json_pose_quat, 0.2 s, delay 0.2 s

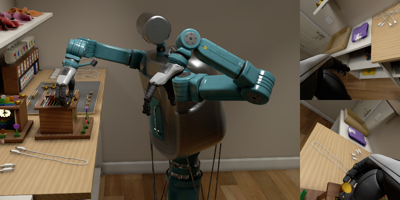R 538 43 155, 0 0 -100, 68 74 0, 20, tips 15 29 124, 24 64 125, 7 64 125. L 297 469 246, 0 0 -100, -91 -42 0, 96, tips 15 12 123, 21 -106 124, 4 -106 125. Base. Camera 705 1598 638, -30 -91 -30, -95 31 1
{"right": {"position": [0.538, 0.043, 0.155], "rotation": [0.000, -0.363, -0.932, 0.000], "gripper": 0.020, "thumb": [0.015, 0.029, 0.124], "index": [0.024, 0.064, 0.125], "middle": [0.007, 0.064, 0.125]}, "left": {"position": [0.297, 0.469, 0.246], "rotation": [0.001, 0.843, -0.537, 0.000], "gripper": 0.096, "thumb": [0.015, 0.012, 0.123], "index": [0.021, -0.106, 0.124], "middle": [0.004, -0.106, 0.125]}, "base": [0.000, 0.000, 0.000]}

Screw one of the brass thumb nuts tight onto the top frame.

{"right": {"position": [0.538, 0.043, 0.154], "rotation": [0.002, -0.666, -0.746, 0.001], "gripper": 0.002, "thumb": [0.017, 0.048, 0.118], "index": [0.023, 0.056, 0.123], "middle": [0.006, 0.056, 0.122]}}
